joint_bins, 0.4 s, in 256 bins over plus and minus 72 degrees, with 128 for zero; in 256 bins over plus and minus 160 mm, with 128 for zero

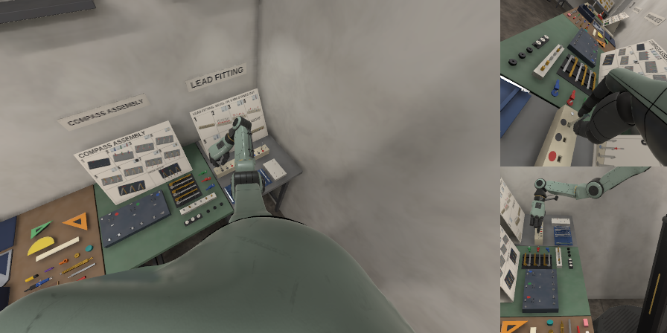R joints -19 42 46 40 -98 -109, 597 312 885, 2 10 -99, -63 78 7, 1, tips 19 42 148, 21 70 150, 8 53 90, -13 48 80. Torso joints 721. Base. Head 14 56. Camera 99 18 1689, 54 14 -83, 25 -97 0

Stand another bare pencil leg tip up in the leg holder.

128 129 127 128 129 127 1 128 128 128 128 128 128 128 128 128 128 128 128 128 128 128 128 128 128
